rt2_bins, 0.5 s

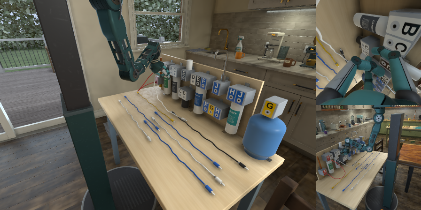R 494 151 233, 65 -18 -74, 58 -52 63, 26, tips 0 29 107, 15 9 152, -15 9 152. Base. Camera -134 -735 579, 47 75 -46, 85 -53 0

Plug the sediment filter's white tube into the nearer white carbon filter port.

0 119 59 70 108 136 67 210 128 128 128 128 128 128 128 128 128 128 128 128
